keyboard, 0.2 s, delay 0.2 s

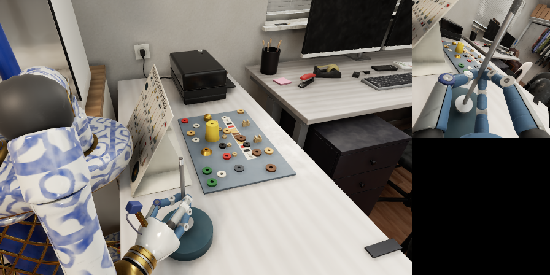R -55 464 406, 45 1 89, 89 10 -45, 3, tips 0 -15 146, 6 3 146, -4 4 144. Base. Camera 607, -1 57 82, 100 1 0

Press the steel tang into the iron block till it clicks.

> a1 f1 z28 index 0 0 1
